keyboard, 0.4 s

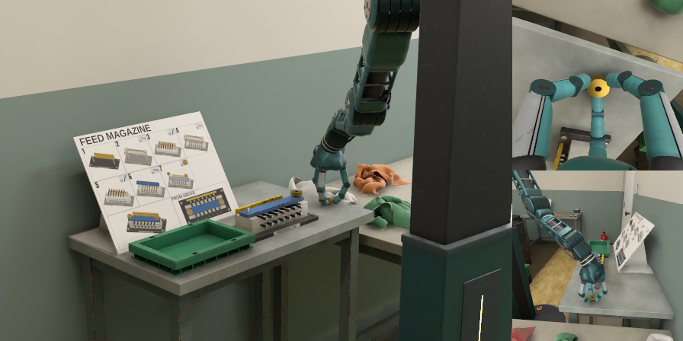R 199 690 2200, 0 100 0, 54 0 -84, 23, tips 0 -19 151, 18 10 152, -17 10 151. Base. Camera 707, 0 27 96, 100 0 0

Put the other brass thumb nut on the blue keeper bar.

> d2 r21 s13 q2 x15 thumb 0 1 -1 index -1 -1 -1 middle 1 -1 -1
